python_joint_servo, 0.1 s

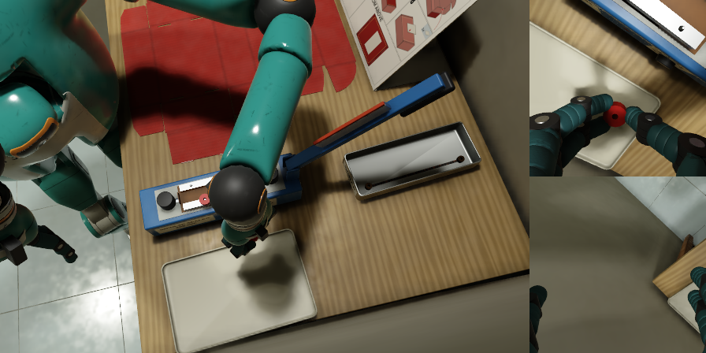R joints 121 41 -83 110 101 -107 -18, 392 -91 283, 21 -43 -88, -27 84 -48, 126, tips 0 -75 146, 12 74 147, -12 74 147. L joints 74 59 -59 98 -98 91 152, 486 217 111, 1 0 -100, -14 99 0, 10, tips 0 14 145, 12 -12 147, -12 -14 146. Torso joints 475. Base. Camera 643 172 829, -30 17 -94, 58 81 -5
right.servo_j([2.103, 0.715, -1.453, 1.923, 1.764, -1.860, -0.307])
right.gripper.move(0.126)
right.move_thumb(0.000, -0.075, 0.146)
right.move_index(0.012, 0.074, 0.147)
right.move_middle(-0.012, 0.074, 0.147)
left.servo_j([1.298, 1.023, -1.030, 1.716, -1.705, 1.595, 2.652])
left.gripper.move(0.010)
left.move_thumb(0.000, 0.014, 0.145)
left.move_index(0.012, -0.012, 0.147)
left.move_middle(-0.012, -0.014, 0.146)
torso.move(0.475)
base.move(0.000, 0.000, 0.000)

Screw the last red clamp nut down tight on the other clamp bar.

right.servo_j([2.101, 0.714, -1.454, 1.922, 1.763, -1.859, -0.307])
left.servo_j([1.263, 1.126, -0.996, 1.888, -1.662, 1.610, 2.722])
left.gripper.move(0.000)
left.move_thumb(0.000, 0.000, 0.139)
left.move_index(0.012, -0.002, 0.142)
left.move_middle(-0.012, -0.004, 0.142)
